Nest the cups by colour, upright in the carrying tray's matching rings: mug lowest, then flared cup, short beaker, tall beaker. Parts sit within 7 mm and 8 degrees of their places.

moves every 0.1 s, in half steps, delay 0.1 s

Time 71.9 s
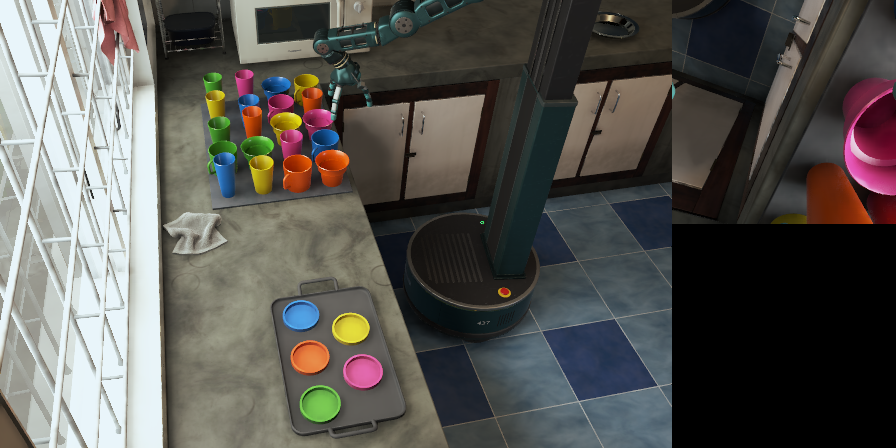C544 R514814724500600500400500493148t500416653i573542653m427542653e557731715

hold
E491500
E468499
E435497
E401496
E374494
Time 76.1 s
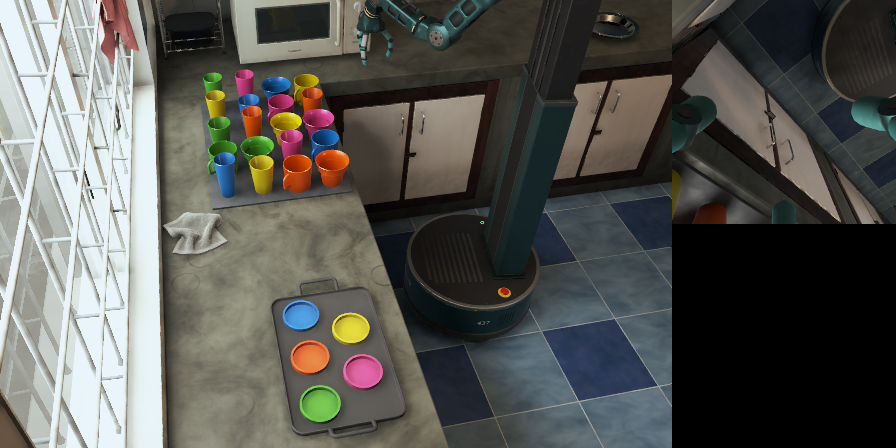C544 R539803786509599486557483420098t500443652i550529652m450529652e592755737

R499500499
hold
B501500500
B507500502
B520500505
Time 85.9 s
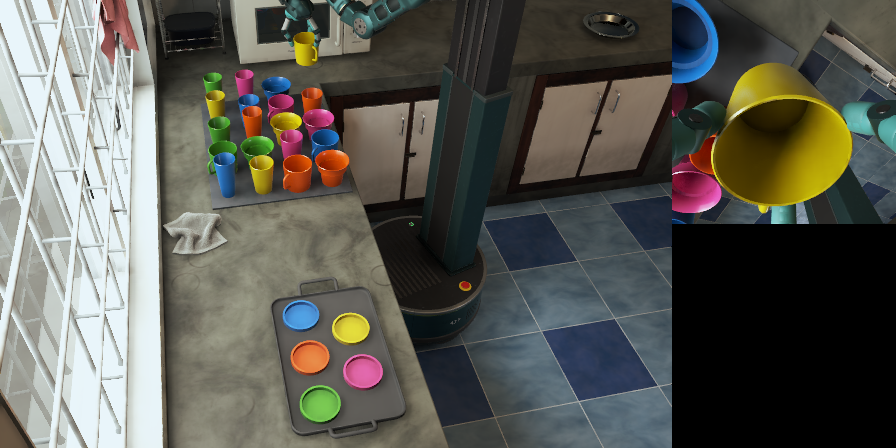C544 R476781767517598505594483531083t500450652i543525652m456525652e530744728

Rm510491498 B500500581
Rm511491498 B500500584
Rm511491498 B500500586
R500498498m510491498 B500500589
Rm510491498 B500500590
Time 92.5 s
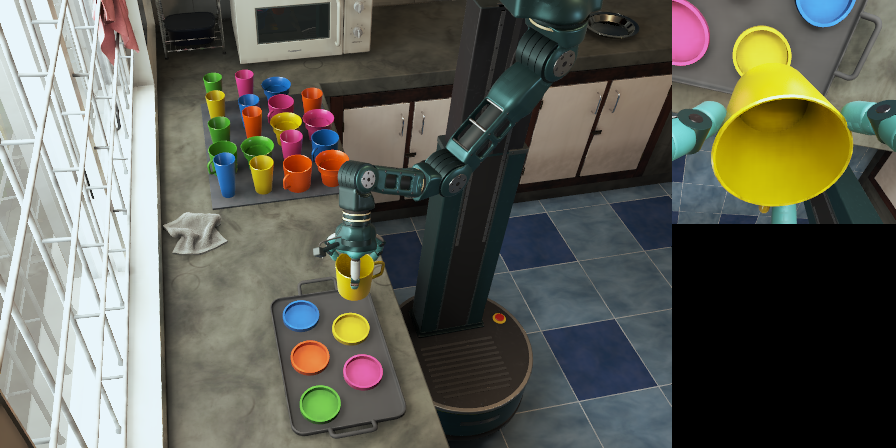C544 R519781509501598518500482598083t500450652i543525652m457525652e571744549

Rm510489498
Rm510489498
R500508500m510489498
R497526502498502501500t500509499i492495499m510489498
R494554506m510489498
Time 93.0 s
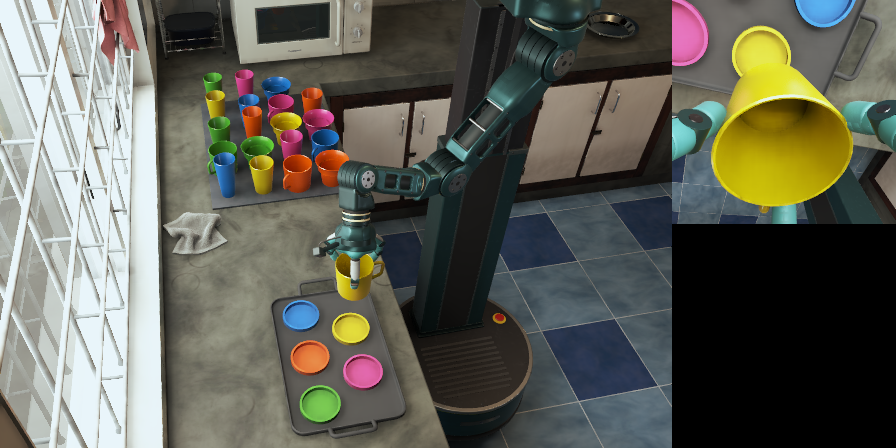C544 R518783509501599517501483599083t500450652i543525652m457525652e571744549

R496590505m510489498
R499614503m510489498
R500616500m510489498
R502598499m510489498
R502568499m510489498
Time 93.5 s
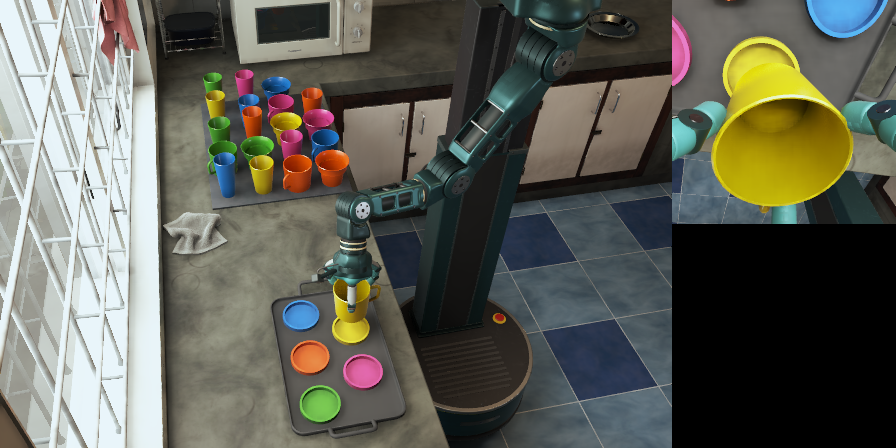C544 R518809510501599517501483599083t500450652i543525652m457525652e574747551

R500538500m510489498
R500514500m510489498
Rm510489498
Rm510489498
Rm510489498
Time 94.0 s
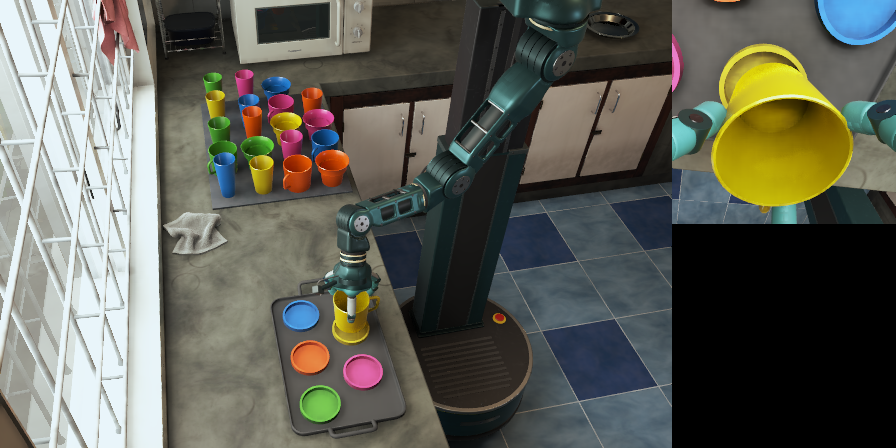C544 R518814510501599517501483599083t500450652i543525652m457525652e574747551

R501504497m510489498
R500514493m510489498
R501522490m510489498
R502530492m510489498
R502530496m510489498
R500522500m510489498
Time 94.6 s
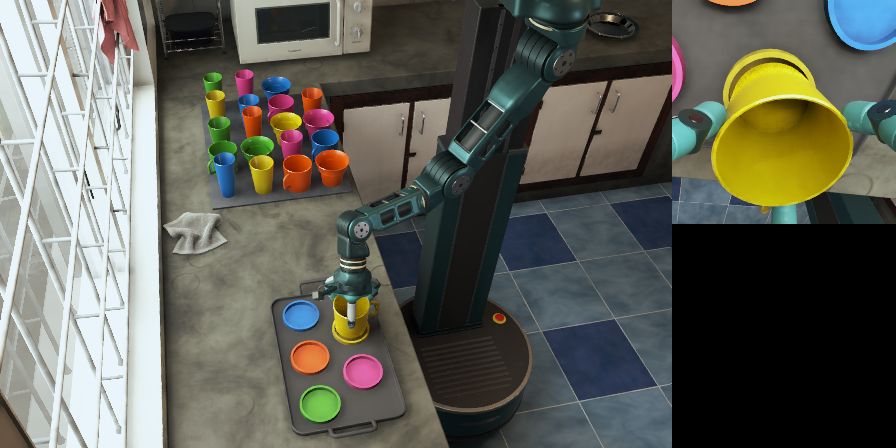C544 R518819508501599517501483599083t500450652i543525652m457525652e573746550

R500512500m510489498
Rm510489498
Rm510489498
Rm510489498
Rm511489498
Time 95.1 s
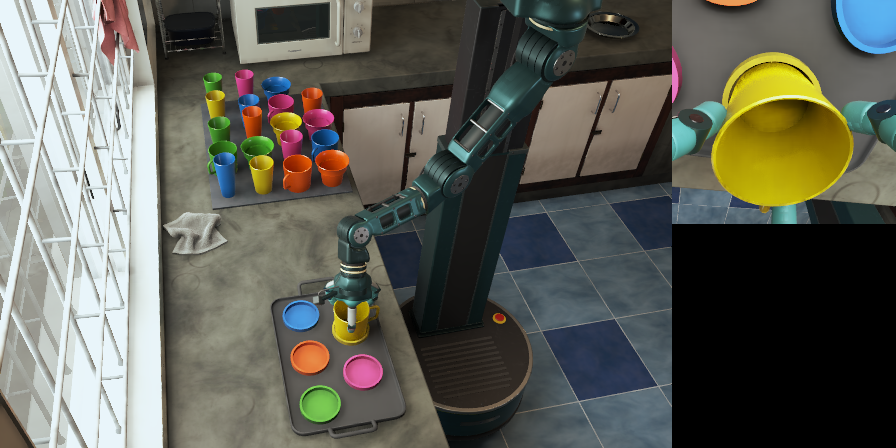C544 R518821508500599516501484599083t500450652i543525652m456525652e573745549

Rt500505500i495497500m506493500
R500500500t500501500i499499500m501499500
R500498500t500499500i501500500m499500500
Rt500498500i501501500m499501500
R500498500t500498500i502501500m499501500
R500496500t500497500i502501500m498501500
R500492500t500494500i506503500m494503500
R500486500m495503500
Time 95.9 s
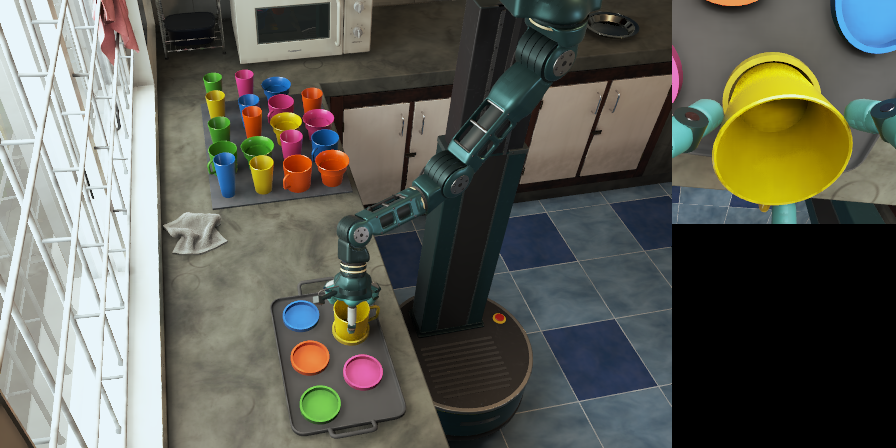C544 R518820508501599517501483599092t500446652i546527652m453527652e573746550

R501474502m497502500
R500456500
R499450506t500498500i502501500m499501500
R499460520498502501500
R498476544496504500500
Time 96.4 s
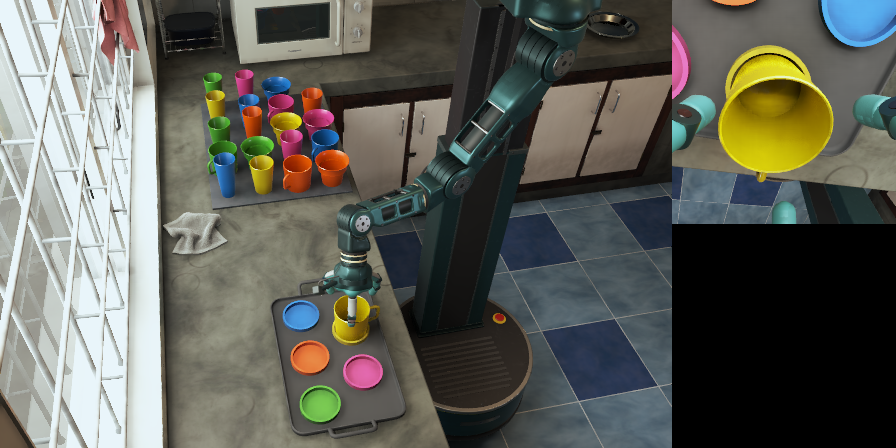C544 R518811509500599516502484599101t500441652i551529652m449529652e575748552

R497490573488506500500
R499496598484510501500
R507500622481512500500
R515500633478512500500
R522502633477514501500
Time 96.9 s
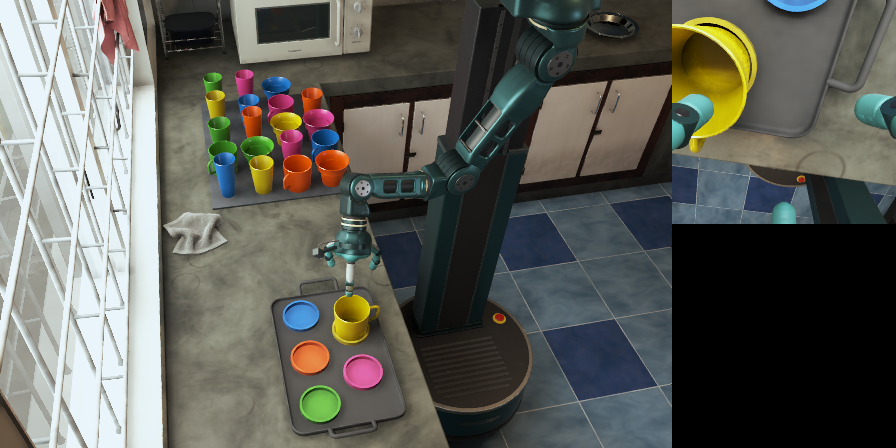C544 R519809535500600501510499599102t500441652i551530652m449529652e584759569

R527502623476514504500
R528500603479514504500
R527500578485510503500
R518502550491508501500
R511502528496504500500
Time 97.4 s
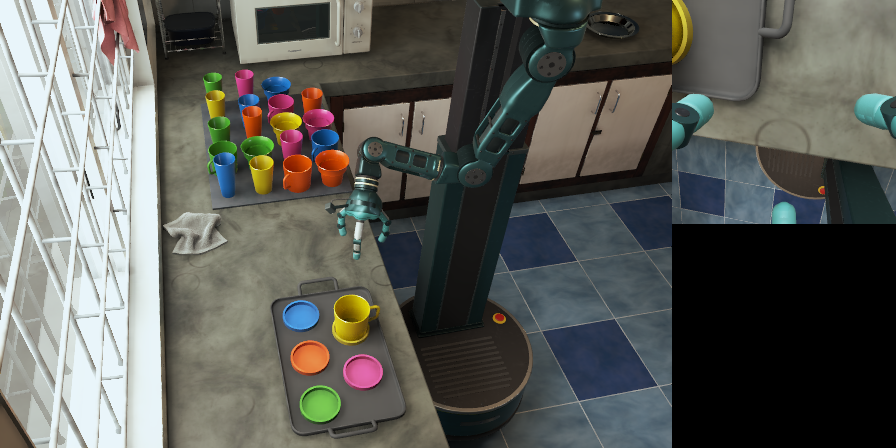C544 R525809558496599484520516597102t500441652i551530652m449529652e596764581

R505500511
R501500502500500500500
hold
R500500500
B499500500
B494500500
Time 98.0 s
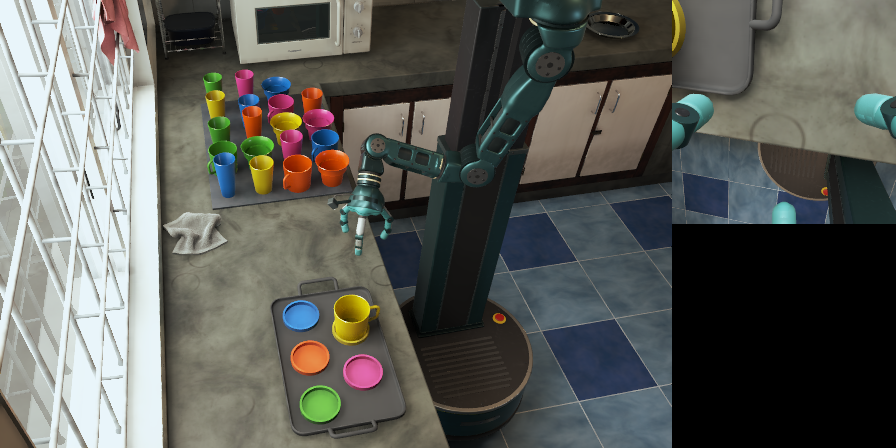C544 R526809560496598483521517596102t500441652i551530652m449529652e597765582

B485500500
B476500500
B467500499
B459500499
B451500499
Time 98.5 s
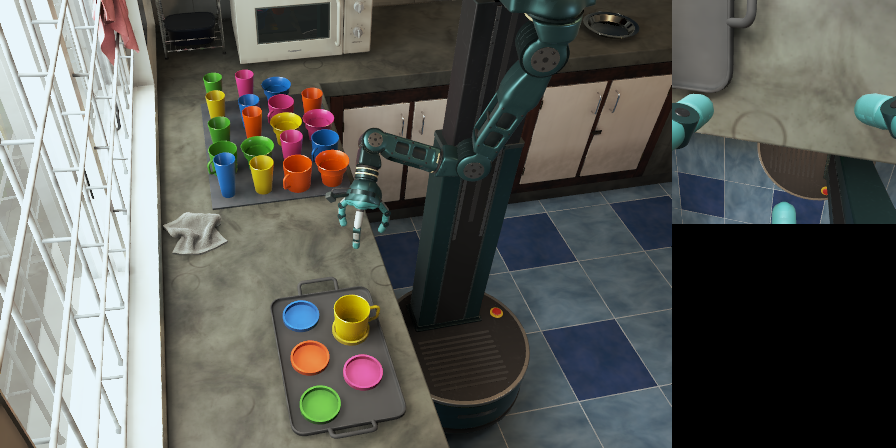C544 R523809570496599484521517596102t500441652i551530652m449529652e594765595

B445500499
B439500499
B434500499
B430500499
B428500499
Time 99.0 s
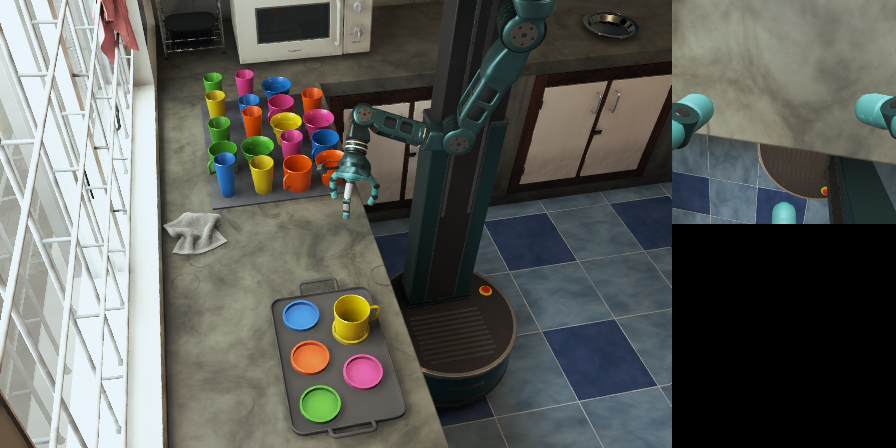C544 R517809597496599483521517596102t500441652i551530652m449529652e588765619

B426500499
B426500498
B426500498
B428500498
B431500499
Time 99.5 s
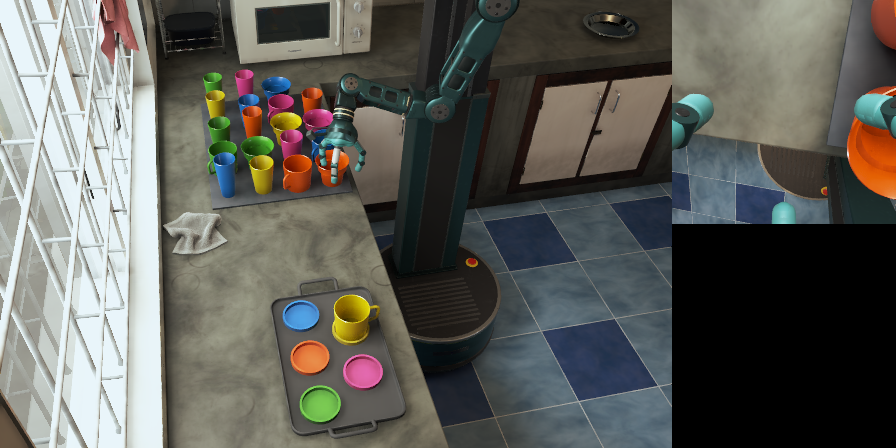C544 R508809638496599483522517596102t500441652i551530652m449529652e578765663

B435500499
B440500499
B446500499
B453500499
B461500499
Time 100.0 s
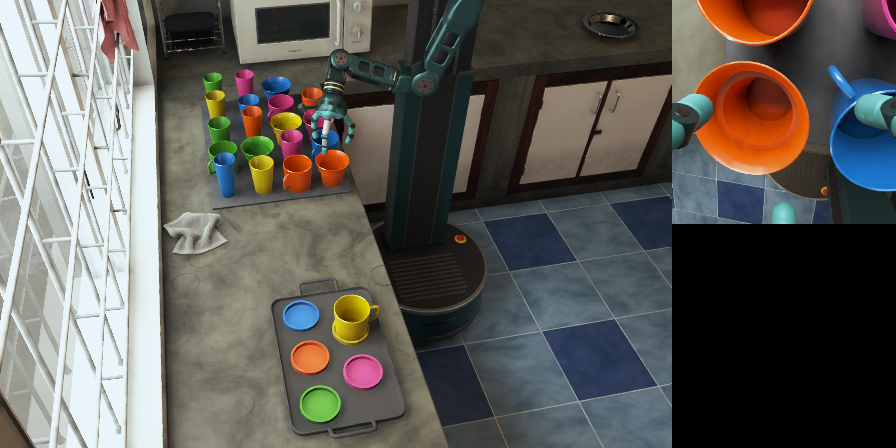C544 R501809670496598483522517596102t500441652i551530652m449529652e572765693

B469500499
B478500500
B486500500
hold
hold
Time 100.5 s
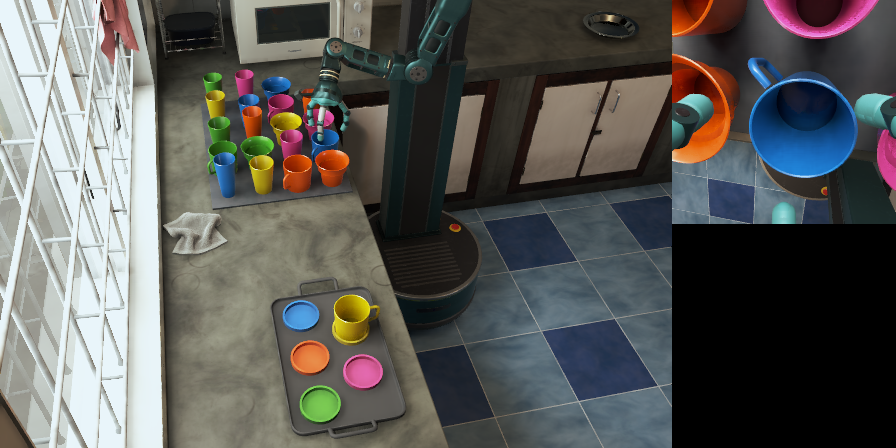C544 R498809682496598483522517596102t500441652i551530652m449529652e570765703

hold
hold
hold
hold
R501518512
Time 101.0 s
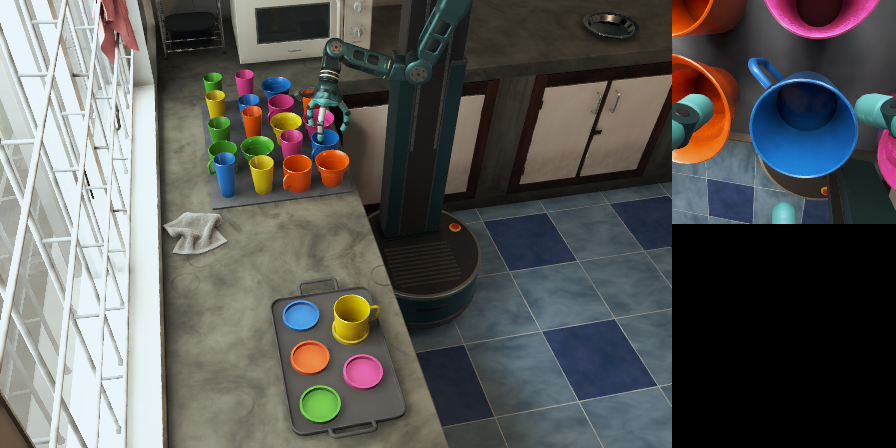C544 R498809682496599483522517596102t500441652i551530652m449529652e570765703

R502536518500502500500
R503550515
R502552506t500504500i497498500m503498500
R501544502t500509500i492496500m508496500
R500528500t500512500i489494500m511494500
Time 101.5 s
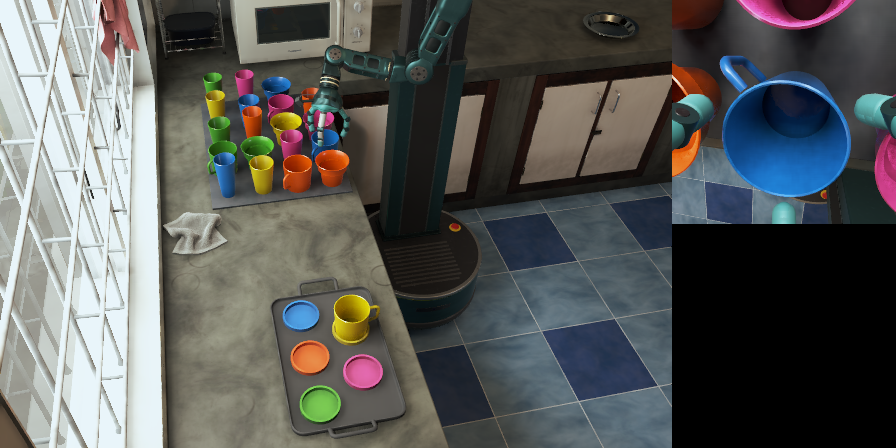C544 R499819684496599483523517596099t500443652i550529652m450529652e571765703

R500512500i489494500m511494500
Rt500501500i499499500m501499500
Rt500502500i495497500m505497500
Rt500507499i490494499m510494499
Rt500509499i488493498m513493498
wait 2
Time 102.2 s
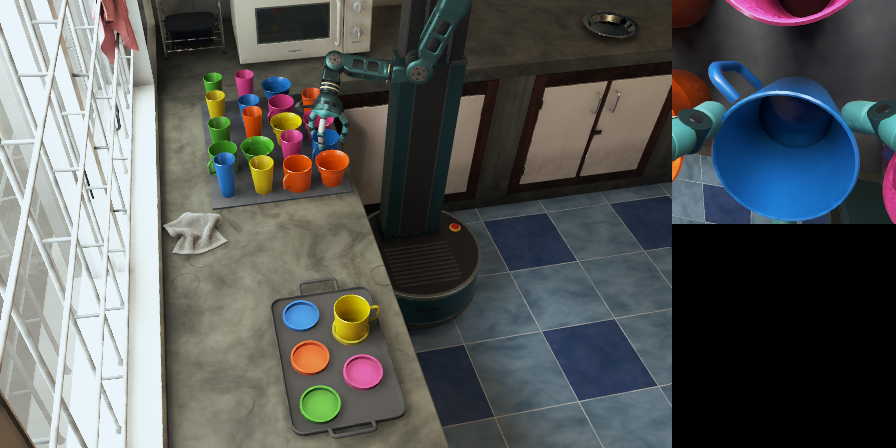C544 R499822684496599483523517596083t500450652i543525652m457525652e571765703

R500492500
R500480500
R500458500
R500440500
R500416500
R496400498
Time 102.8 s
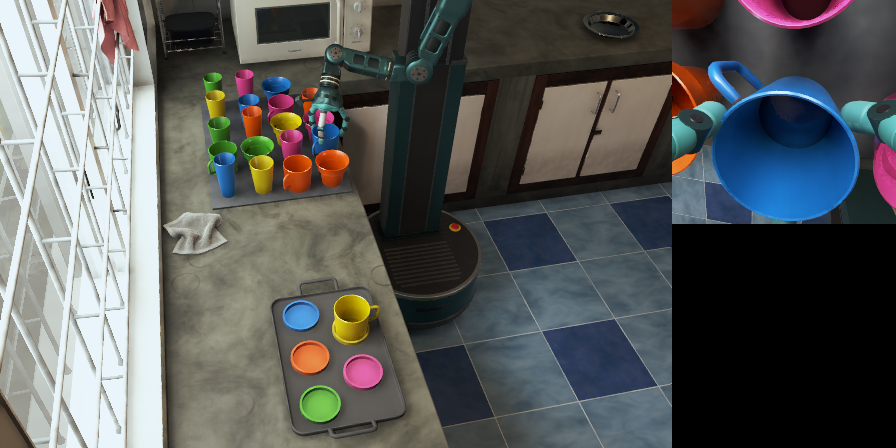C544 R499812684496599483523517596083t500450652i543525652m457525652e570765703

R484396491499506498500
R469408482499514498500
R445436464499526498500
R424466450500538500500
R404486434500548500500
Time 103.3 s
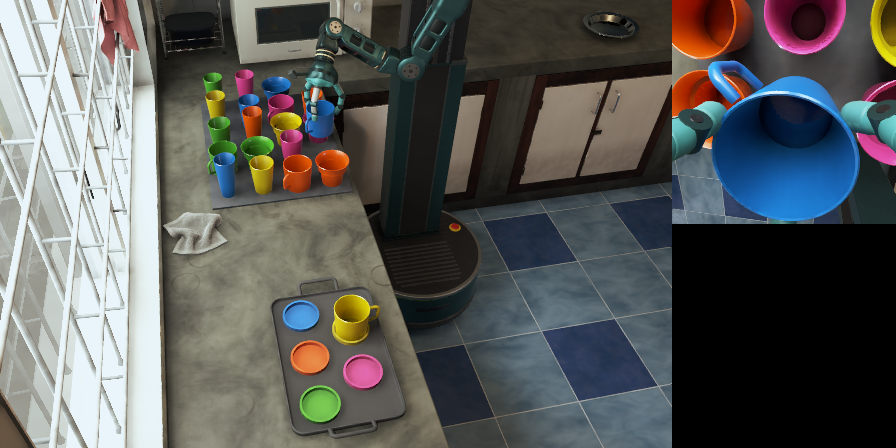C544 R490791679494598484536517592083t500450652i543525652m457525652e560761701

R395496426500552500500
R395500421500554500500
R399502421501552502500
R415500429499544503500
R431500440499536503500
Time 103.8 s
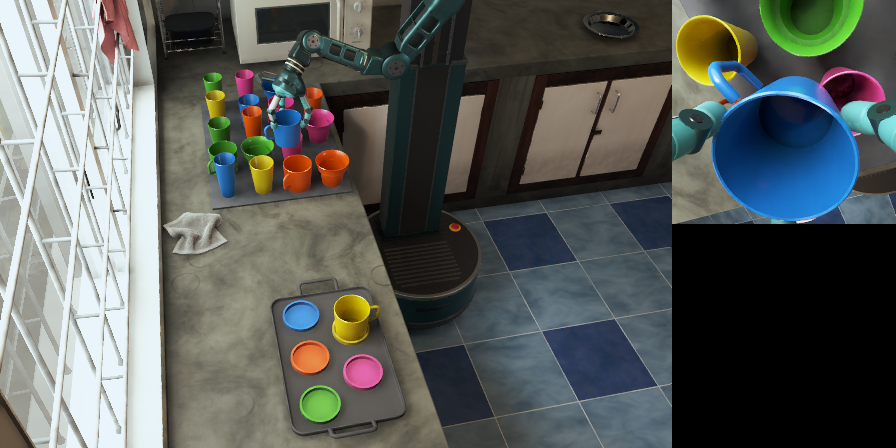C544 R464790660489599488572516567083t500450652i543525652m457525652e545751690

R455500458499526503500
R474500472502516503500
R489502488501508502500
hold
hold
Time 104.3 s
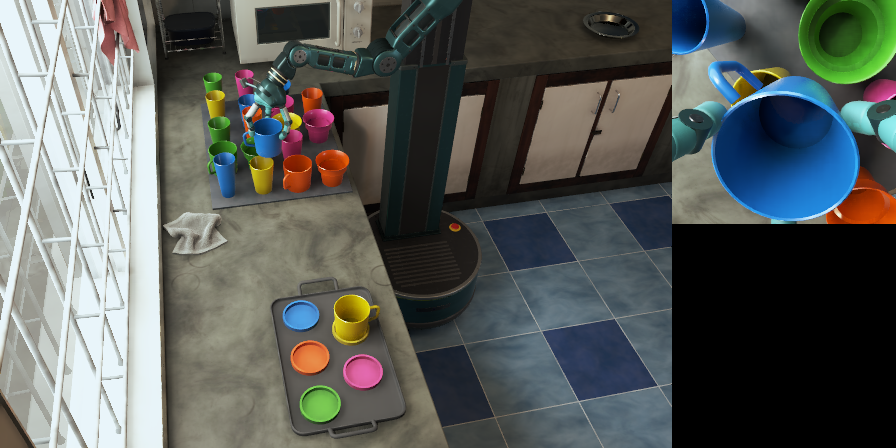C544 R456790652487599490582517554083t500450652i543525652m457525652e541747685

hold
hold
hold
B504500500
B511500500
B520500500
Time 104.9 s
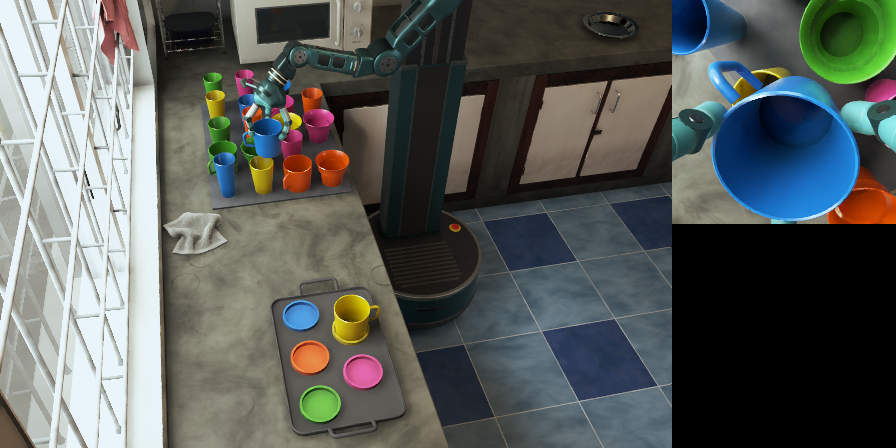C544 R456790652486599490582517554083t500450652i543525652m457525652e541747685

B528500500
B536500500
R501500494 B544500500
B550500500
Ri489493498m511492498 B556500501
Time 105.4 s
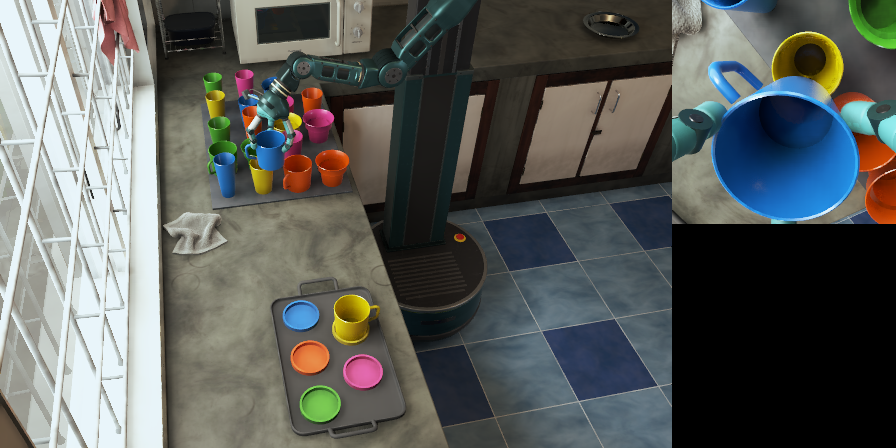C544 R460790632486599490582517554083t500450652i543525652m457525652e545747665

Rm511492498 B561500501
Rm511492498 B566500501
Rm511492498 B569500500
Ri489493499m511492498 B572500500
Ri489493499m511492498 B575500500
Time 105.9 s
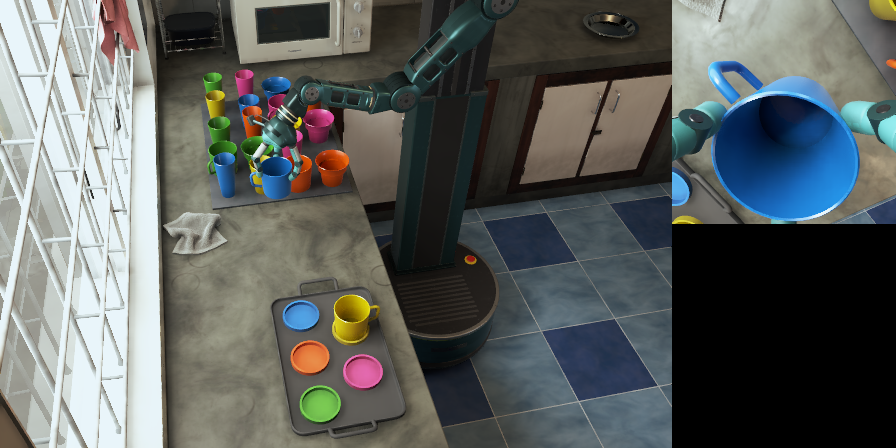C544 R467790602486599490582517554083t500450652i543525652m457525652e551747639

Rm511492498 B576500500
Ri489493498m511492498 B575500501
Ri489493498m511492498 B574500501
Ri489493498m511492498 B572500501
Ri489493498m511492498 B569500500
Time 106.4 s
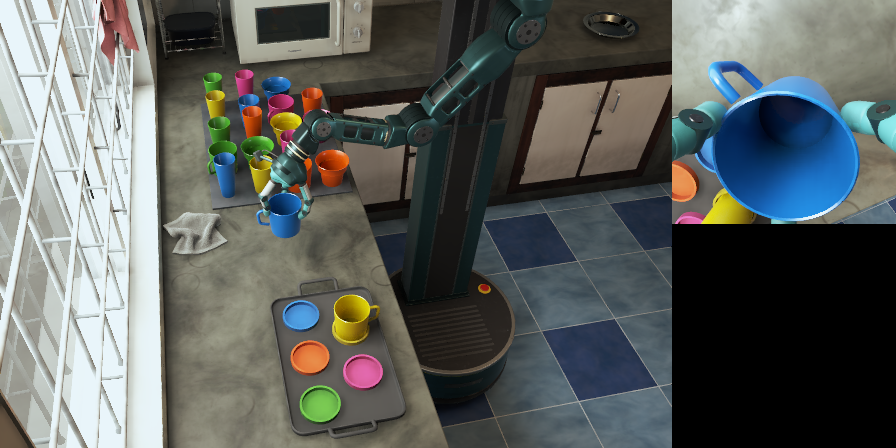C544 R476790560486599490582517554083t500450652i543525652m457525652e561747593

Ri489493498m511492498 B564500500
Ri489493498m511492498 B560500500
Ri489493498m511492498 B555500500
Ri489493498m511492498 B549500500
Ri489493498m511492498 B542500500
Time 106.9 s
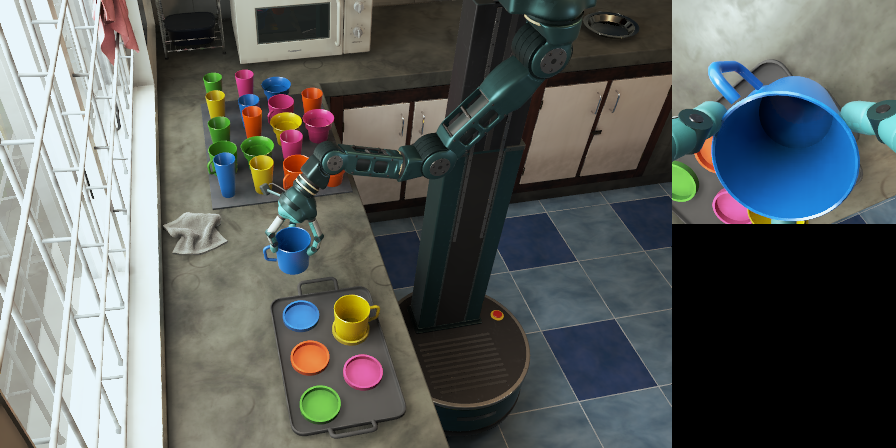C544 R482790533486599490582517554083t500450652i543525652m457525652e566747569

Ri489493498m511492498 B534500500
Ri489493498m511492498 B526500500
Ri489493498m511492498 B518500500
Ri489493498m511492498 B510500500
Ri489493498m511492498
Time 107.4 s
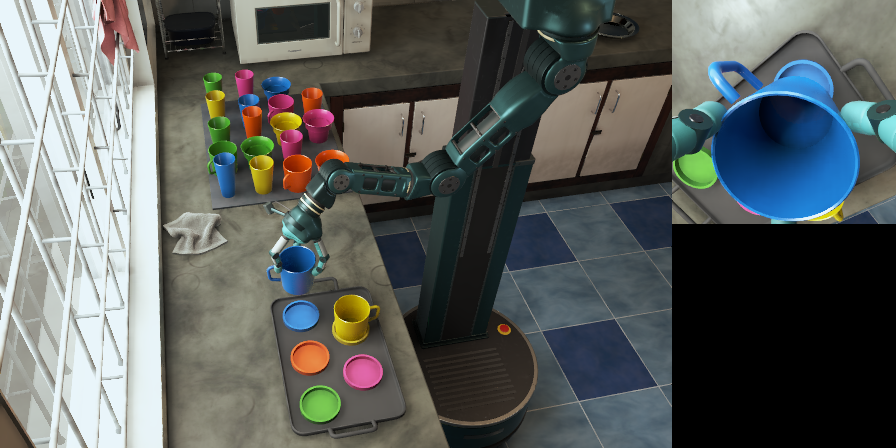C544 R485790518486599490582517554083t500450652i543525652m457525652e570747552

Ri489492498m511491498
Ri490492499m511491498
Ri490492499m510491498
Ri490492498m510491498
Ri489492498m510491498
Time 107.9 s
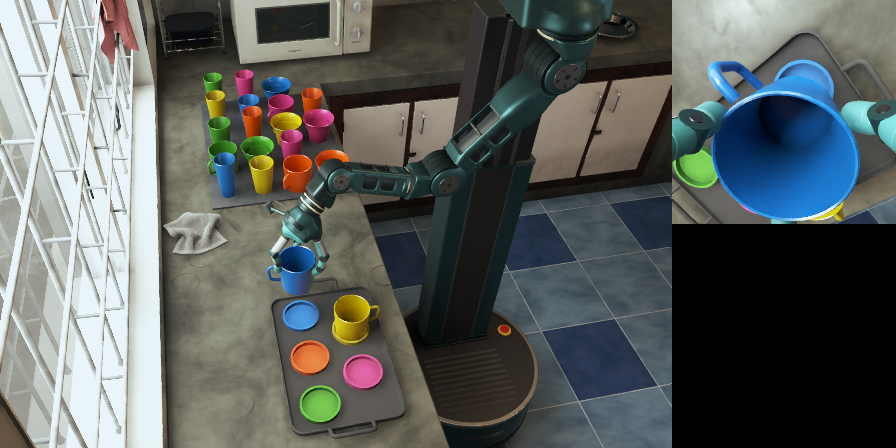C544 R485790519486599490582517554083t500450652i543525652m457525652e570747552

Ri489492498m510491498
Ri490492498m510491498
Ri490492498m510491498
Ri490492498m510491498
R502502499i490492499m510491498
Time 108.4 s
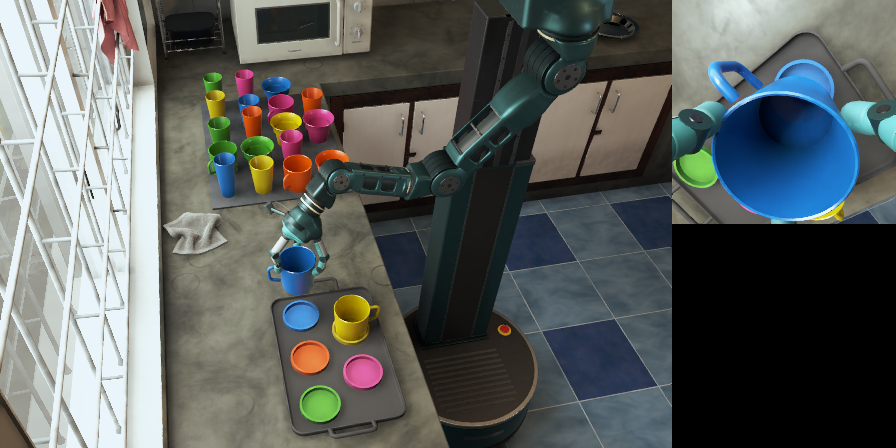C544 R485790519486599490582517554083t500450652i543525652m457525652e570747552

R505516497i490492499m510491498
R509538496i490492499m510491498
R508570497i489492498m510491498
R504596499i489492498m510491498
R501602502i489492498m510491498
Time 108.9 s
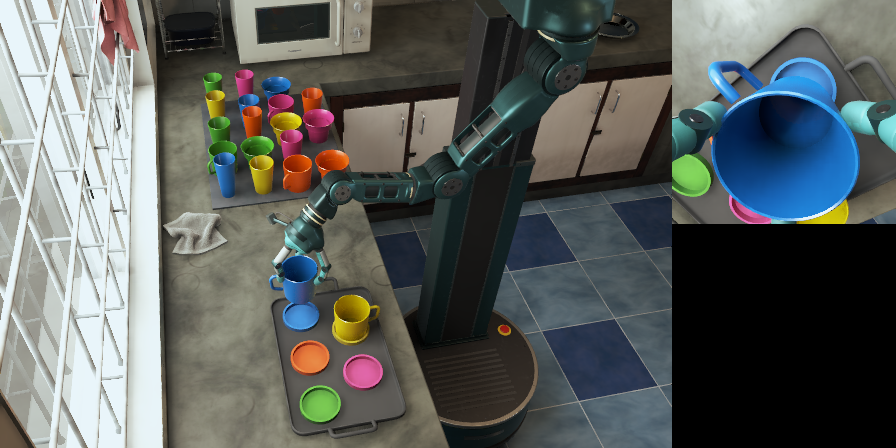C544 R486803518487599490582517554083t500450652i543525652m457525652e572749552

R500594500501498502500i490492498m510491498
R500576500i490492498m510491498
R500560500i490492498m510491498
R498538501i490492499m510491498
R501524502i490492499m510491498
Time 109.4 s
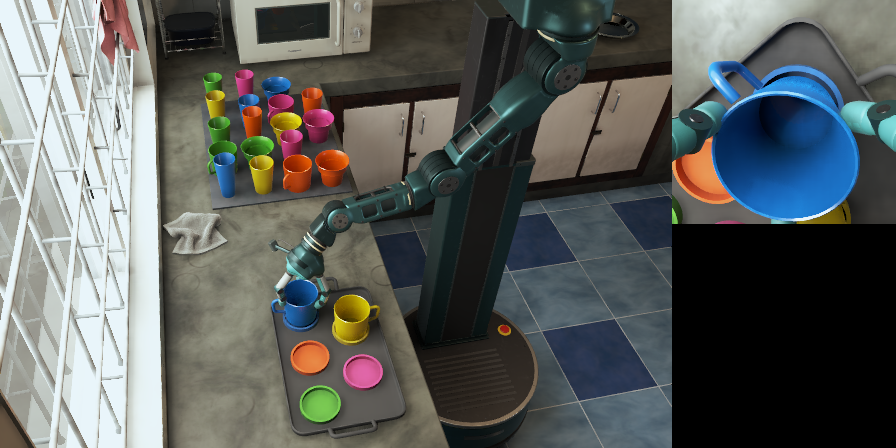C544 R486821518486599491582517555083t500450652i543525652m457525652e568746551

R501510502i490492499m510491498
Ri489492498m510491498
Ri490492498m510491498
Ri490492498m510491498
Rt500506499i492494499m508493499
R502500499t500502500i497498500m503498500
Rt500499500i501500500m499500500
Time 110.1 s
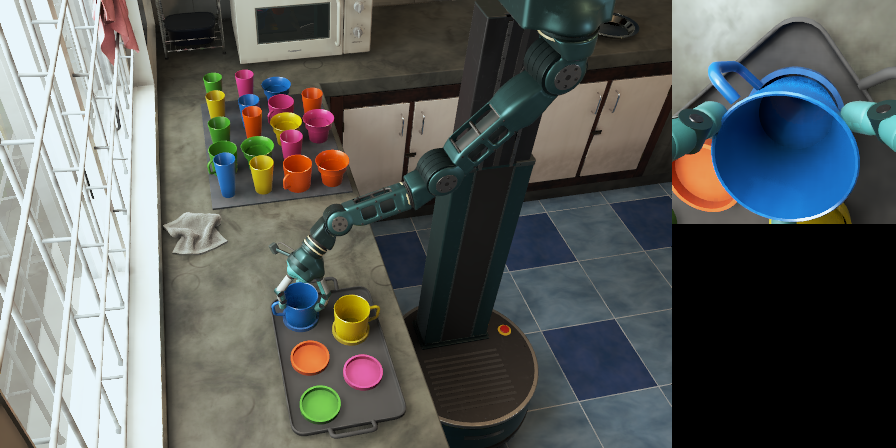C544 R486822518486599490582517555083t500450652i543525652m457525652e568745551

R500498500t500499500i501501500m499501500
R500496500t500498500i502501500m498501500
Rt500498500i502501500m498501500
R499494498t500494500i505503500m495503500
R500488500t500494500i505503500m495503500
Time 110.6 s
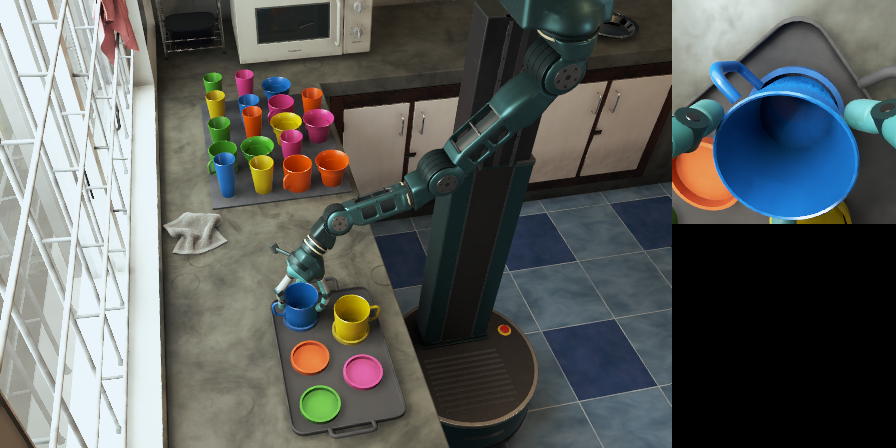C544 R486822518486599490582517555090t500447652i546527652m454527652e568746551

R500476500
R500454500
R499434498500496500500t500498500i502501500m498501500
R500432488500484500500
R497444478501468497500t500499500
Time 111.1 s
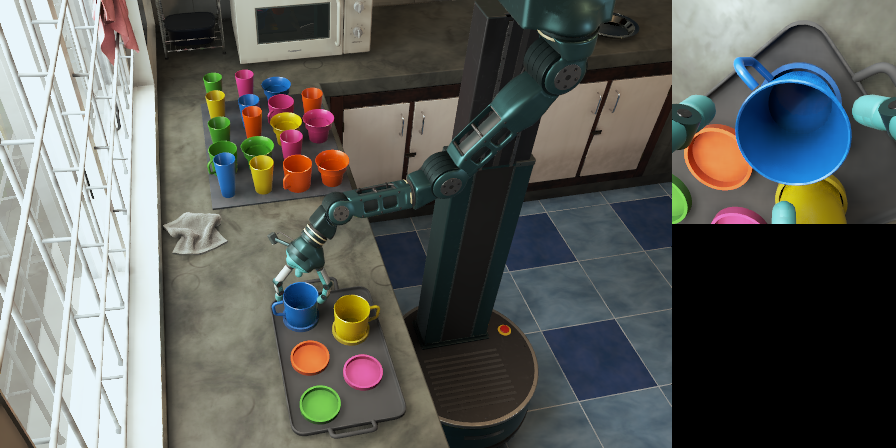C544 R486810517486599490579517559101t500441652i551529652m449529652e571748552

R501468466501444497500
R508486461502426499500
R521498467502414499500
R532498476502408499500
R545496492502404499500
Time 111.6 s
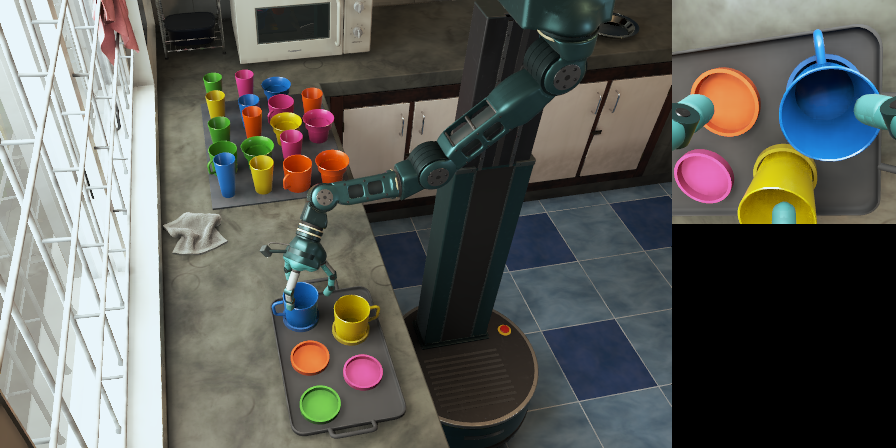C544 R489806509495599486536515592101t500441652i551529652m449529652e563740551

R553496508502406499500
R561496527503406501500
R564496542503406501500
R558500555504404502500
R546502563504404507500
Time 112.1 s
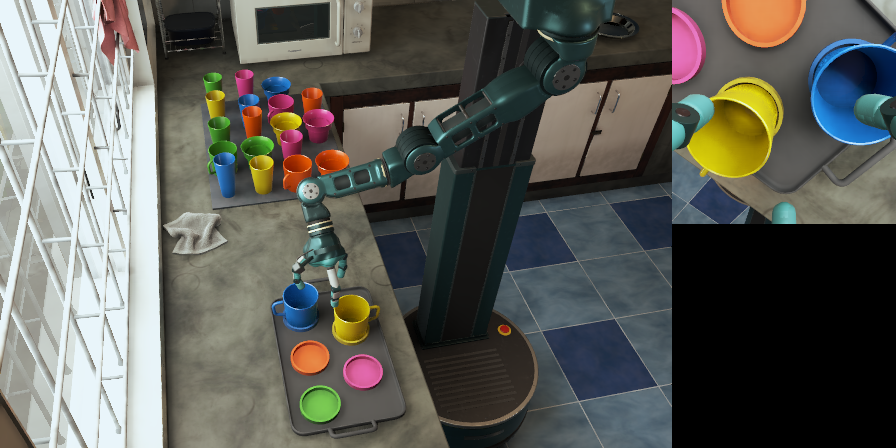C544 R503805514505599488455513588101t500441652i551529652m449529652e554729551

R529506572506406513500
R511512579507406517500
R487516583508406523500
R470516585512406528500
R464512586515406526500
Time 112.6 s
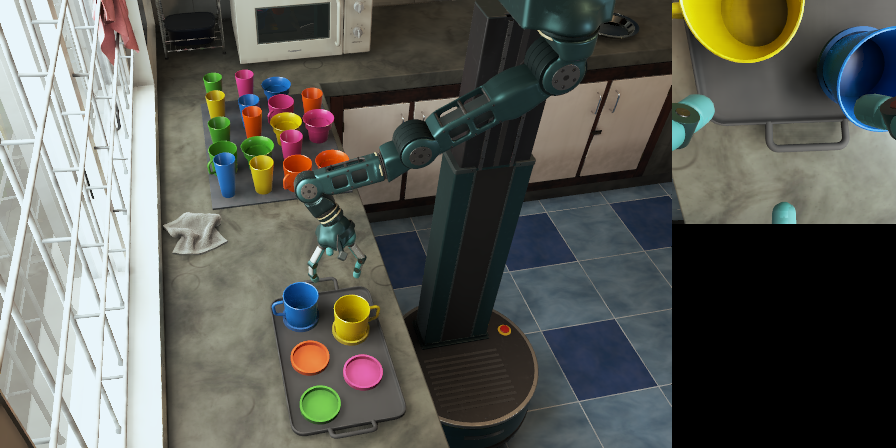C544 R505808535494600494402495517101t500441652i551529652m449529652e552727553

R469508590518406519500
R481500591520406506500
R493496591521406496500
R498488585520406487500
R500488579517406482500
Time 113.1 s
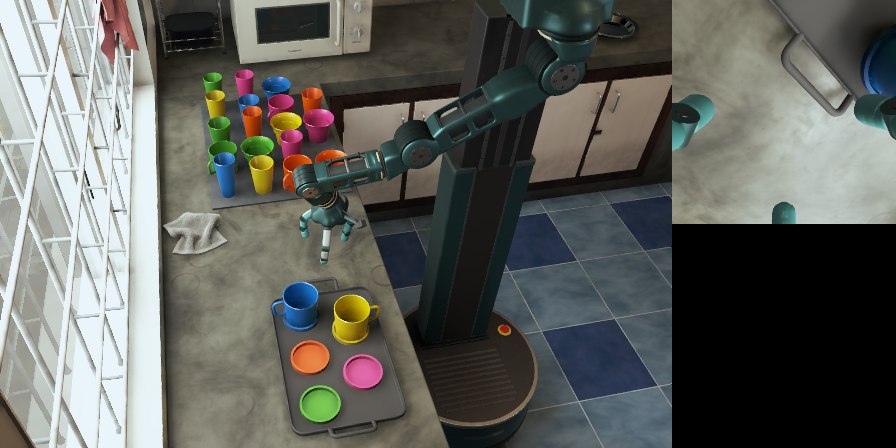C544 R501807557494600500422495438101t500441652i551529652m449529652e553730556

R486488567512404485500
R474494555508404490500
R463496541505404497500
R455498530502404499500
R456500517501404502500
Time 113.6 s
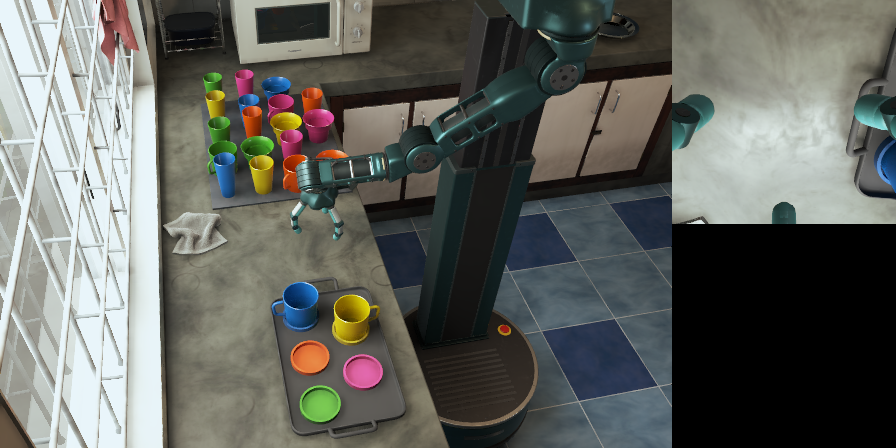C544 R496806569501600503486503401101t500441652i551529652m449529652e556734558

R462500508499404503500
R474500498497404502500
R485500488497404502500
R503500479498406501500
R518500476498408501500
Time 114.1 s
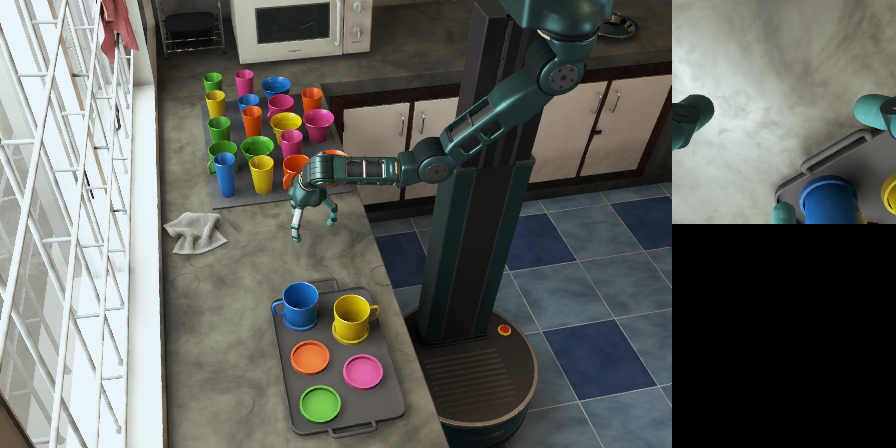C544 R489806568500600501571501430101t500441652i551530652m449529652e568747561

R527500475500418500500
R531500477499432498500
R527500482499452498500
R518500491499472498500
R509500496500486500500
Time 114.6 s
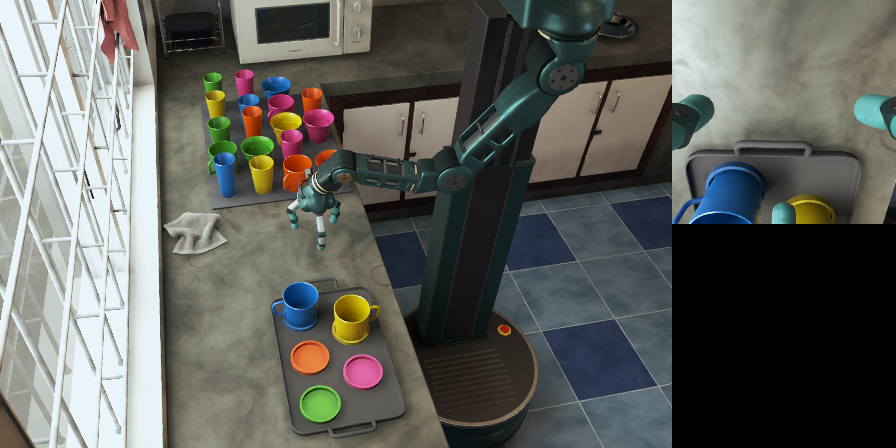C544 R496805562500600500597500475101t500441652i551530652m449529652e578755563

hold
hold
hold
B498500500
B490500500
B479500500
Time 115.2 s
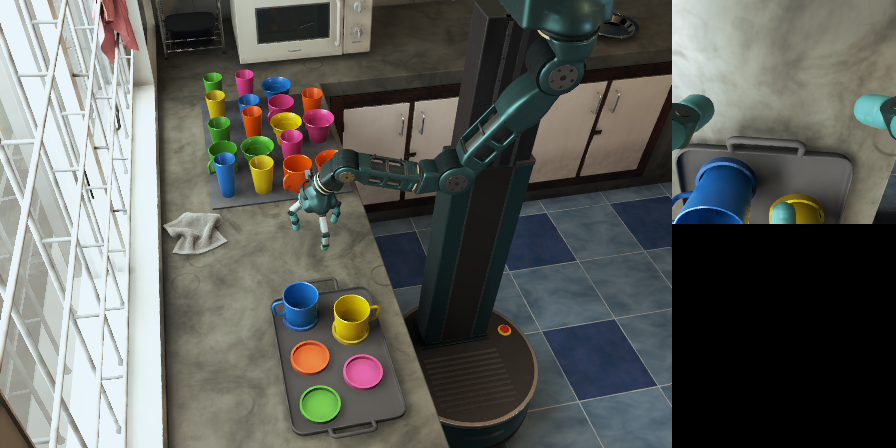C544 R496806563500600500597500477101t500441652i551530652m449529652e579755565

B467500500
B458500500
B449500500
B441500500
B435500500
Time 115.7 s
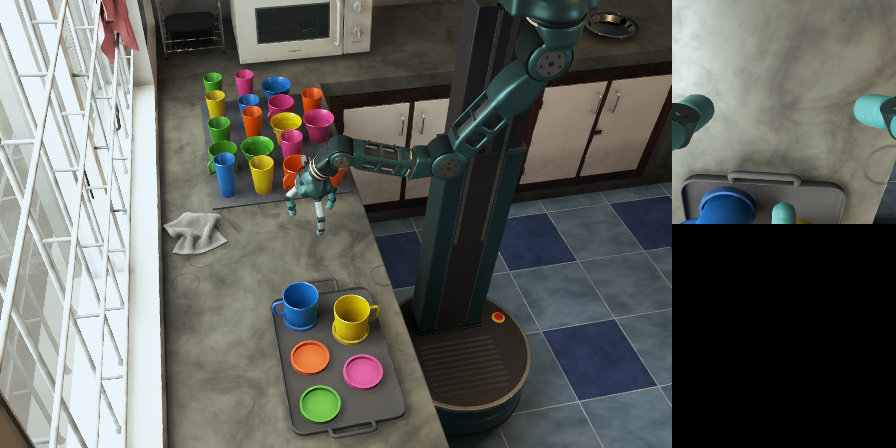C544 R492806582500600500597500477101t500441652i551529652m449529652e574755587

B431500499
B430500499
B429500500
B431500500
B435500500
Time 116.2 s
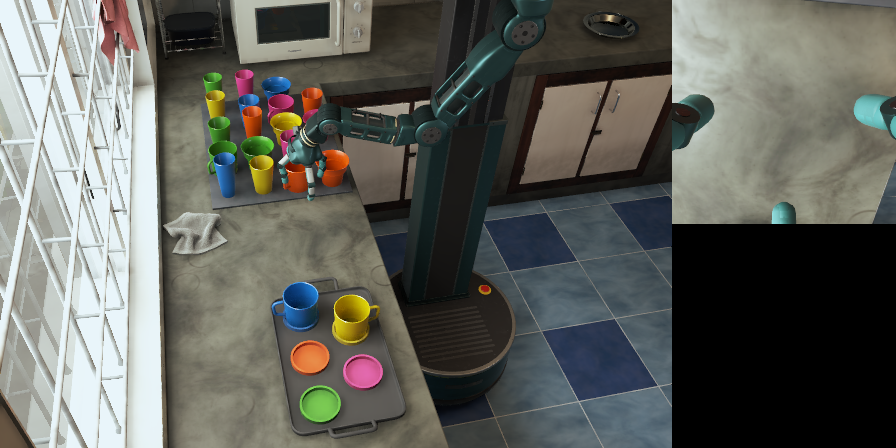C544 R484806618500600500597500477101t500441652i551530652m449529652e566755622

B441500500
B448500500
B457500500
B467500500
B477500500
